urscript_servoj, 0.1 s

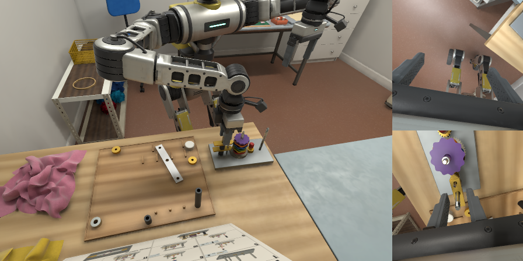R joints 99 45 -104 107 -86 81 -6, 429 -184 106, 0 0 -100, 92 -40 0, 30. L joints 111 49 -87 116 111 -101 69, 362 178 256, 0 0 -100, 0 -100 0, 110. Torso joints 354. Base. Camera 741 -510 571, -59 40 -71, 54 84 2
servoj([1.7320, 0.7935, -1.8186, 1.8653, -1.5022, 1.4135, -0.1053]) # right
rq_move(185) # right
servoj([1.9339, 0.8594, -1.5135, 2.0271, 1.9356, -1.7581, 1.2108]) # left
rq_move(0) # left
set_torso([0.354])
set_base([0.000, 0.000, 0.0000])

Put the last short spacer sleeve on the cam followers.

servoj([1.8099, 0.8082, -1.7616, 1.8572, -1.4185, 1.5117, -0.1290]) # right
